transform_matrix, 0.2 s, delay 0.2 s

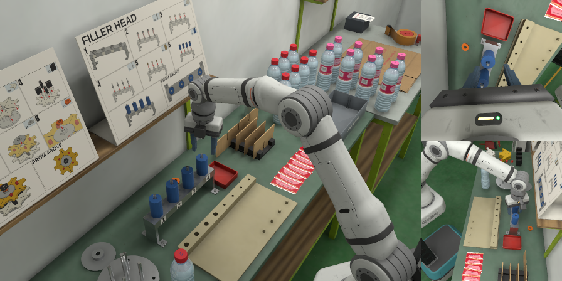R 335 -567 206, 0 0 -100, -85 53 0, 53. Base. Camera 589 449 1084, -21 -75 -63, -96 27 -1
matrix: -0.529 -0.848 0.001 0.335 -0.848 0.529 -0.002 -0.567 0.001 -0.002 -1.000 0.206; gripper: 0.053
base: 0.000 0.000 0.000

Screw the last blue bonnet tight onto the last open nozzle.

matrix: 0.003 -1.000 -0.001 0.316 -1.000 -0.003 0.000 -0.542 0.000 0.001 -1.000 0.226
